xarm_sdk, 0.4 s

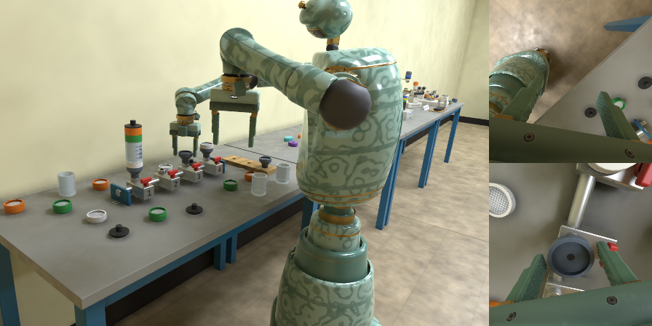R 591 -121 116, 0 0 -100, -100 1 0, 68. L 319 397 317, 0 0 -100, 100 3 0, 74. Base. Camera 180 1270 542, 12 -95 -30, -99 -14 5
right.set_servo_cartesian([590.6, -121.2, 115.7, 179.9, 0.0, -90.7])
right.set_gripper_position(527)
left.set_servo_cartesian([319.4, 397.2, 317.3, -179.8, 0.0, 91.5])
left.set_gripper_position(571)
base.move(0.0, 0.0, 0.0)

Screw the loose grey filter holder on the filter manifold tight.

right.set_servo_cartesian([589.8, -121.6, 115.6, 179.8, 0.0, -88.6])
right.set_gripper_position(388)
left.set_servo_cartesian([319.2, 396.9, 317.5, -179.9, 0.0, 91.5])
